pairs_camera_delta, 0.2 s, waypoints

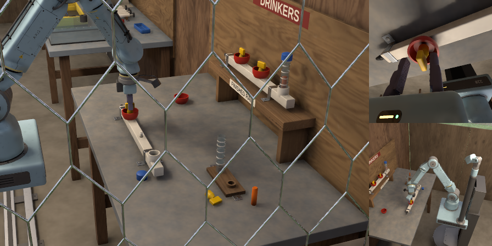R -185 -59 1683, 0 90 44, 18 44 -88, 39. Base. Camera 787, 1 -90 -44

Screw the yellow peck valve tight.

position x=-1 y=-3 z=+8 grip=-18 | base forward=+0 left=+0 turn_left=+0.0
